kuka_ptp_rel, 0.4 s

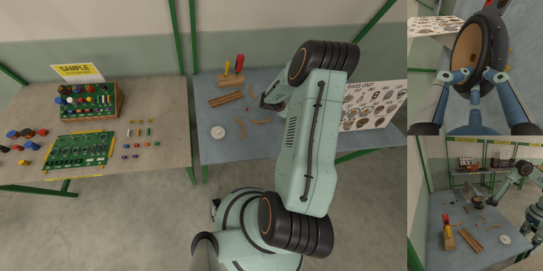R joints 18 51 100 -89 54 -28, 465 -377 121, -3 -86 -51, 4 51 -86, 1, tips 0 -11 147, 6 4 147, -6 4 146. Torso joints 317. Base. Camera 34 203 751, 48 -5 -87, -10 -99 0

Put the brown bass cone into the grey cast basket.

PTP_REL {A1 -0.47, A2 -0.50, A3 0.39, A4 0.48, A5 0.24, A6 -0.13}
GRIP(17.9)
SET_thumb({thumb_x 0.0, thumb_y -8.1, thumb_z 0.6})
SET_index({index_x 7.5, index_y 4.4, index_z 0.4})
SET_middle({middle_x -7.6, middle_y 3.4, middle_z 0.5})
